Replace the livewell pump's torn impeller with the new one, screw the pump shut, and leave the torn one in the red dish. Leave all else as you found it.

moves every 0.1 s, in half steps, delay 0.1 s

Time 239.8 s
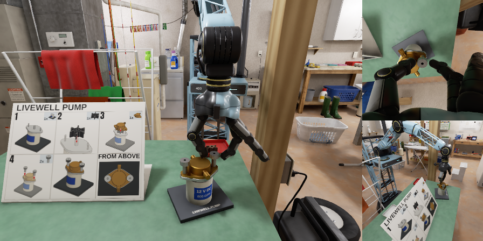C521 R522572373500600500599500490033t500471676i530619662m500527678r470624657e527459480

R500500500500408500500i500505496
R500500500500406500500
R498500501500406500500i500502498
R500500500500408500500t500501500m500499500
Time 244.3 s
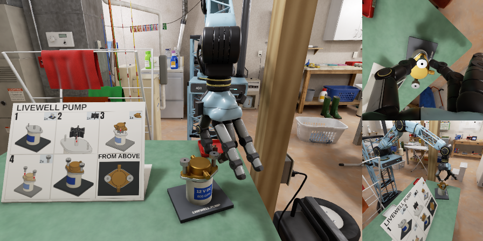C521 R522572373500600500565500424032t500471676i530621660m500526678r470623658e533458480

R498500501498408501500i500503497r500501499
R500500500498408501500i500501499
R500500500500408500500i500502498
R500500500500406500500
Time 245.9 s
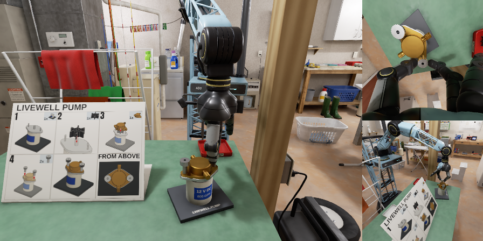C521 R522572373500600500536500593023t500476675i530621660m500522678r470623658e513462481

R500498500500596500500i500494505r500492506
R502498499500594500500i500495503r500492506
R500498500500594500500i500496503r500492505
R500498500500594500500i500498501r500492505
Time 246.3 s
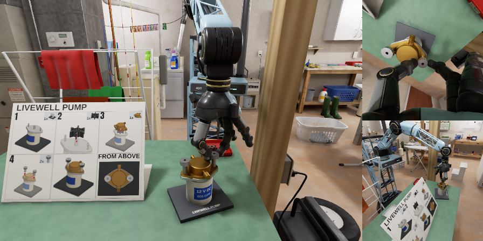C521 R522572373500600500590500544021t500477675i530608670m500521677r470612667e521460481

R502498499500594500500t500507498r500492505
R502498499500592500500r500492505
R502498499500592500500i500497502m500489497r500492505
R500498500500592500500i500495503r500492504e537496497
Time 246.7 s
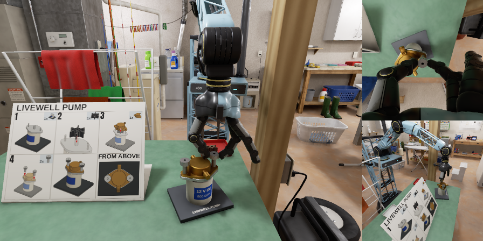C521 R522572373500600500598500478021t500477675i530608670m500521677r470602673e527459480

R500498500500594500500
R500498500500594500500
R500498500499592498500i500498501m500489496r500498501
R500498500500592500500
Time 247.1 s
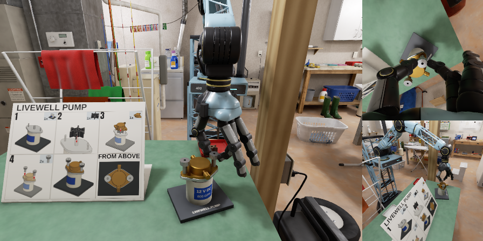C521 R522572373500600500563500422021t500476675i530603673m500520677r470596676e534458479

R502498499500594500500t500508497i500498501
R502500499500594500500
R502498499500592500500i500498501
R500498500500592500500
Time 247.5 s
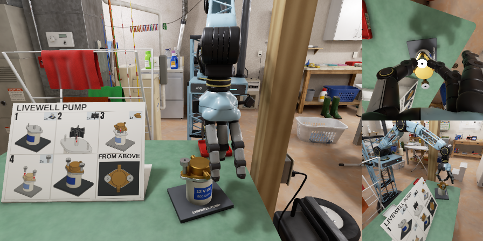C521 R522572373500600500509500400021t500476675i530602674m500520677r470595676e539458479

R502498499500584500500t500506499m500493498
R503498501499556498500t500501500i500501500m500498500
R502498499500526500500t500499500m500501500
R500498500500508500500
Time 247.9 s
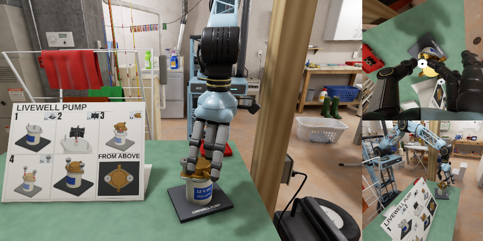C521 R522572373500600500453500412022t500476676i530602674m500521678r470595676e544459478

Rt500499499m500501499
Rt500499500
Rt500497500m500503500
R500500500500488500500m500502500
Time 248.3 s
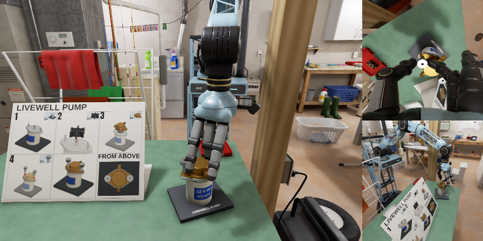C521 R522572373500600500452500412025t500474675i530602674m500523677r470595676e545459478

R498500501500456500500t500498500i500505496m500503500r500507497
R498500501500424500500i500513491r500517491
R498500501500408500500i500515489r500517490
R500500500500406500500i500514490r500515490
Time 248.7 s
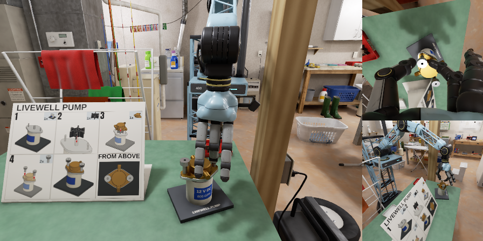C521 R522572373500600500486500401030t500472676i530610669m500526677r470606671e542459479

R500500500500406500500t500499500i500511491r500512491e477498504
R498500501500408500500i500508494m500501500r500511491
R501500502500408500500r500508493
R498500501500408500500i500502498
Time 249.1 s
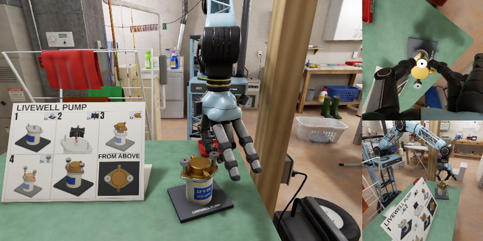C521 R522572373500600500558500418032t500471676i530624658m500526677r470622659e534458479

R498500501498406501500
R500500500498406501500
R500498500500408500500i500501499
R498500501500408500500
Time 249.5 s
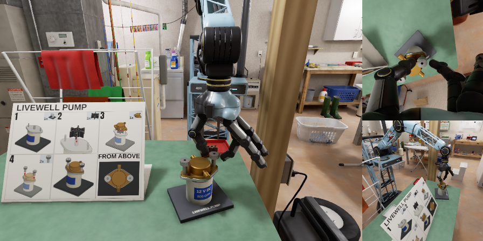C521 R522572373500600500596500472032t500471676i530624657m500527677r470624657e528458480

R498500501500408500500
R500500500500406500500
R500500500501408502500
R500502500500408500500
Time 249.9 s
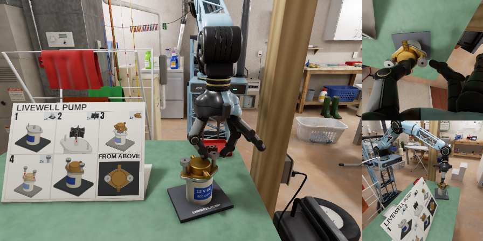C521 R522572373500600500595500530032t500471676i530624657m500527677r470624657e523459481

R500498500500408500500
R498498501500408500500t500502500m500499500
R500500500500406500500t500504500m500496500
R500502500500416500500t500504500
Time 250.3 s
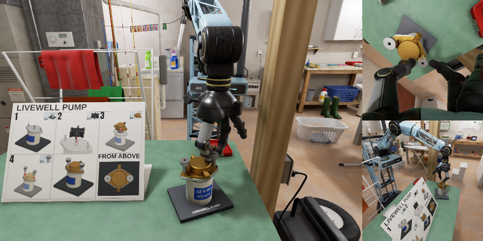C521 R522572373500600500549500587030t500472676i530624657m500526677r470624657e515461481

R500500500500446500500t500504500m500496500
R500498500500486500500t500504500m500496500
R502498499499536498500t500501500i500499501m500497500r500499501
R502500499499574498500t500504499i500495504m500493498r500495505
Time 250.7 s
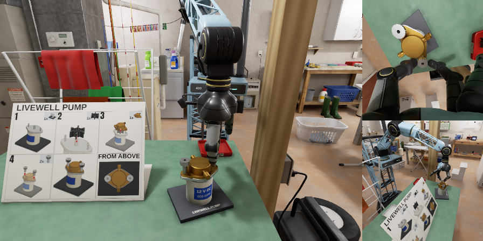C521 R522572373500600501531500595024t500476676i530624657m500523678r470624657e513462481

R500500500500592500500t500507497i500493506m500488495r500493506
R500500500500594500500i500492506r500493506
R500498500500594500500t500508498i500492506m500488496r500492506
R500498500500594500500t500508498i500492506r500492506
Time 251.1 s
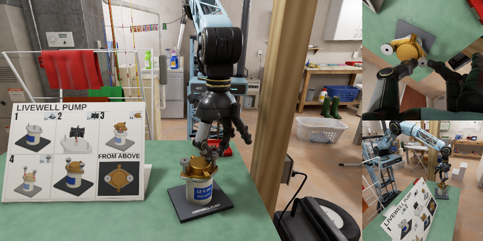C521 R522572373500600500582500558021t500477675i530617663m500521677r470617663e518460481

R500498500500594500500i500492505r500492506
R500498500500592500500i500492505r500492505
R500498500500592500500i500492505r500493505
R500498500500594500500i500492505m500488496r500495503
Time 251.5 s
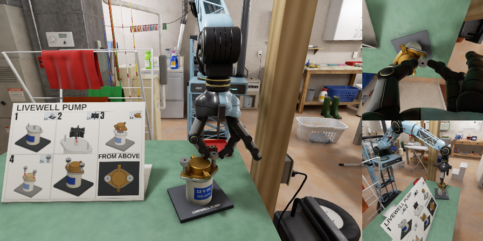C521 R522572373500600500600500495021t500477675i530607669m500521677r470607670e524459481

R501498502500594500500i500492504r500496502
R503498501500592500500i500492504r500500499e538498495
R502498499502592499500i500494503r500498501
R502498499500594500500i500496502r500496502
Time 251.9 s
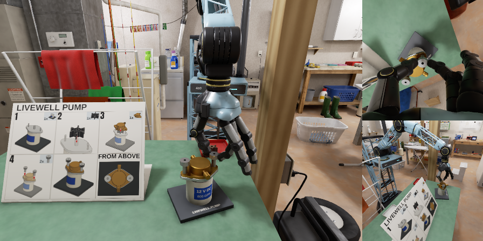C521 R522572373500600500575500434021t500477676i530597675m500521677r470604672e531458480

R502500499500594500500
R503498501500592500500
R502500499499592498500r500497501
R502498499499592498500
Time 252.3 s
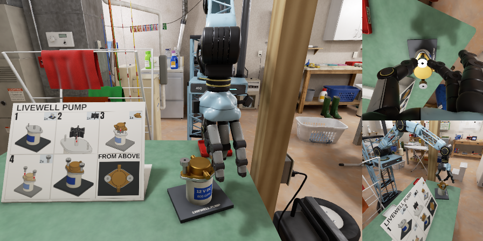C521 R521572373500600500510500400021t500476676i530595676m500520677r470599675e539458479

R502498499500594500500r500497501
R502500499500584500500t500505498m500493498
R502498499500556500500t500501500m500498500r500501500
R502498499500526500500t500499500m500501500
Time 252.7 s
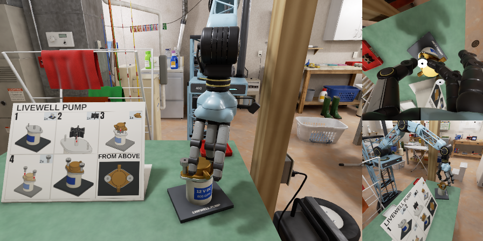C521 R521572373500600500457500409021t500476676i530595676m500521678r470596676e543459478

R502500499500508500500
Rm500501499
Rt500499500
Rt500497500m500503500
Rt500496499
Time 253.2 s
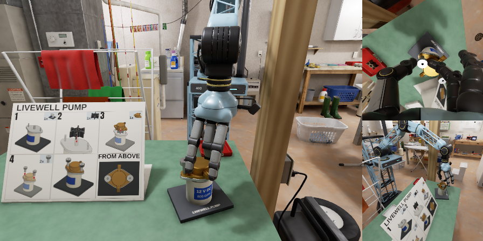C521 R522572373500600500452500412026t500474676i530595676m500523677r470598675e544459478

R500500500500480500500i500504498r500503498
R498500501500444500500t500499500i500515492m500502500r500515491
R498500501500416500500i500520488r500516490
R498498501500408500500i500519488r500516489e475496505
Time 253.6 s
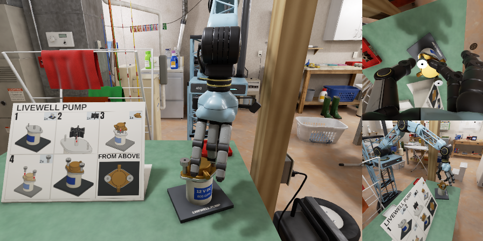C521 R522572373500600500483500401031t500471676i530608669m500526677r470610668e541459479

R500500500500408500500i500515489r500513490
R503500501500406500500i500510493m500501501r500510492
R498500501500406500500i500506495r500507495
R498498501500408500500
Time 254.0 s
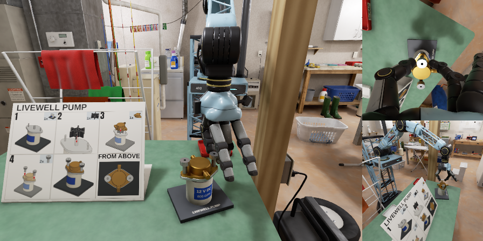C521 R522572373500600500548500412032t500471676i530623658m500527678r470623658e535458479

R498500501500408500500
R500500500500406500500i500501499
R498500501500406500500
R500500500498408501500
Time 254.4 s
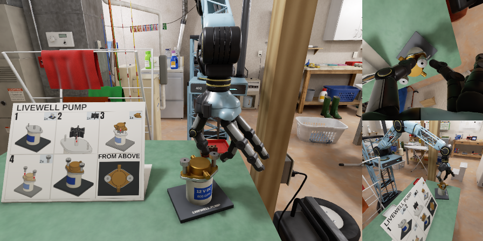C521 R522572373500600500592500461032t500471676i530624657m500527678r470624657e528458480

R500500500498408501500
R500500500500408500500
R498500501500408500500
R500500500500408500500
